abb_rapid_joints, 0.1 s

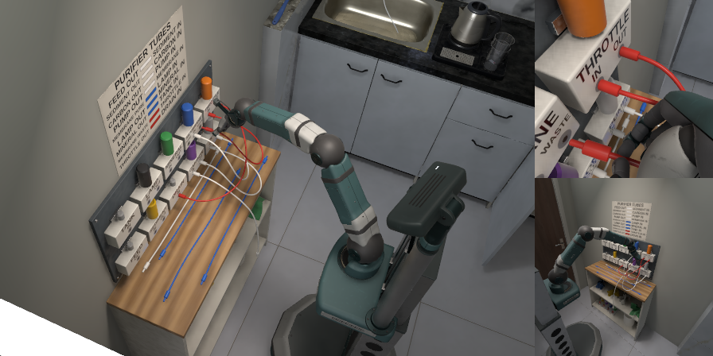R joints 23 33 79 40 80, 697 -235 1075, 50 43 -75, 6 -88 -46, 0, tips 18 37 106, 19 52 108, 7 45 63. Torso joints 625. Base. Camera 115 889 2517, 18 -57 -80, -92 -38 6
MoveAbsJ [23.3,32.8,78.9,39.8,80.2], vmax, fine, tool0;
g_MoveTo 0.0;
Set_thumb [17.6,37.0,106.2];
Set_index [18.9,52.4,108.3];
Set_middle [6.7,45.1,62.6];
Set_torso [624.9];
Set_base [0.0,0.0,0.0];

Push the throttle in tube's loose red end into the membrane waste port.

MoveAbsJ [23.3,33.0,78.6,40.0,80.1], vmax, fine, tool0;
Set_thumb [19.0,50.5,98.5];
Set_index [21.9,40.1,100.6];
Set_base [0.2,0.0,0.0];
